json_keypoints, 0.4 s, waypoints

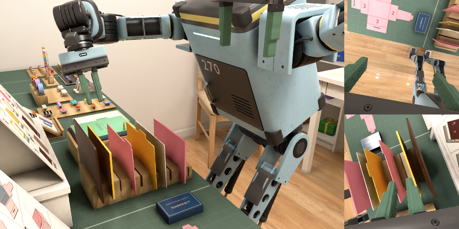R 537 52 241, -6 44 -90, 99 -12 -12, 16. L 330 353 402, 0 0 -100, 0 -100 0, 110. Base. Camera 738 810 506, -45 -81 -38, -87 49 0
{"right": {"points": [543.7, -0.1, 349.1, 518.8, 54.6, 243.7, 554.5, 50.3, 239.2]}, "left": {"points": [330.1, 353.6, 521.8, 329.6, 288.5, 401.9, 329.7, 418.5, 401.7]}, "base": [0.0, 0.0, 0.000]}

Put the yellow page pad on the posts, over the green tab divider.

{"right": {"points": [549.7, 46.6, 325.7, 531.1, 87.9, 213.1, 567.4, 87.9, 212.9]}, "left": {"points": [329.7, 353.9, 522.0, 329.2, 288.5, 402.2, 329.3, 418.5, 401.8]}, "base": [0.0, 0.1, 0.000]}
